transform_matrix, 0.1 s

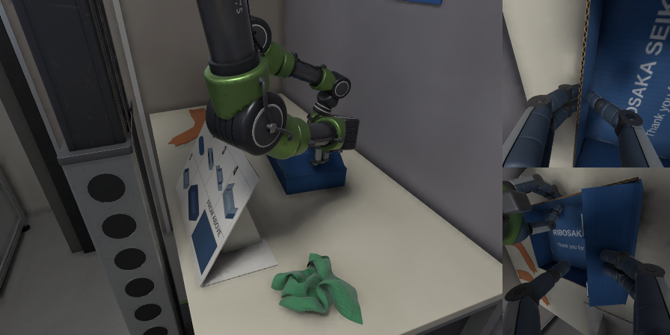R 431 129 120, 8 54 -84, -5 -84 -54, 43, tips 0 -31 145, 12 27 146, -12 31 146. L 538 246 44, 21 -3 -98, -97 8 -21, 0, tips 0 6 145, 12 -8 146, -12 -8 147. Base. Camera 1 -667 625, 23 81 -53, 95 -30 -4
right matrix: 0.995 -0.048 0.082 0.431 -0.085 -0.839 0.538 0.129 0.043 -0.542 -0.839 0.120; gripper: 0.043; thumb: 0.000 -0.031 0.145; index: 0.012 0.027 0.146; middle: -0.012 0.031 0.146
left matrix: -0.082 -0.974 0.211 0.538 -0.997 0.077 -0.030 0.246 0.013 -0.213 -0.977 0.044; gripper: 0.000; thumb: 0.000 0.006 0.145; index: 0.012 -0.008 0.146; middle: -0.012 -0.008 0.147
base: 0.000 0.000 0.000

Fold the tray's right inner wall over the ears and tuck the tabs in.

right matrix: 0.995 -0.047 0.085 0.433 -0.085 -0.836 0.542 0.134 0.046 -0.547 -0.836 0.114; thumb: 0.000 -0.032 0.145; index: 0.012 0.030 0.147; middle: -0.012 0.027 0.146
left matrix: -0.080 -0.975 0.205 0.535 -0.997 0.076 -0.031 0.246 0.015 -0.207 -0.978 0.038; thumb: 0.000 -0.006 0.141; index: 0.012 0.006 0.139; middle: -0.012 0.010 0.138
